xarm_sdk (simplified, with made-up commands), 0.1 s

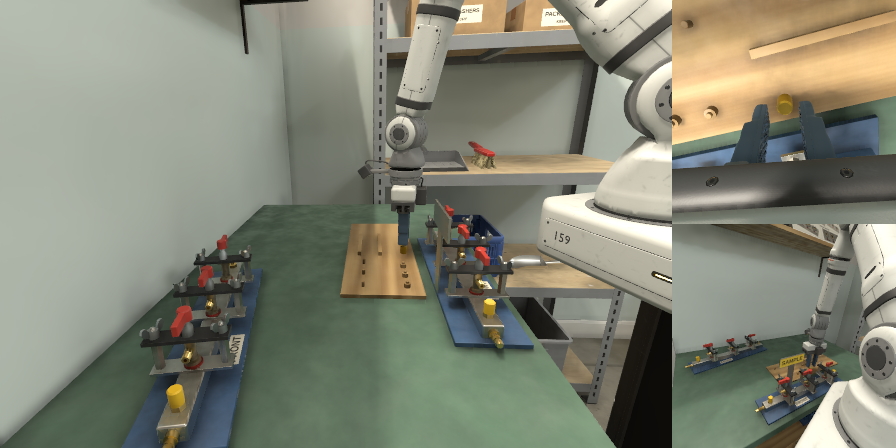R 322 -297 47, 0 0 -100, -49 -87 0, 26. Base. Camera 643 373 320, -23 -92 -31, -97 25 -3
arm.set_servo_cartesian([322.2, -297.4, 46.7, -179.9, 0.2, -29.2])
arm.set_gripper_position(201)
base.move(0.0, 0.0, 0.0)

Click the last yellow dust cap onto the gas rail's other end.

arm.set_servo_cartesian([322.3, -297.5, 33.8, -180.0, 0.1, -29.2])
base.move(0.1, 0.0, 0.0)
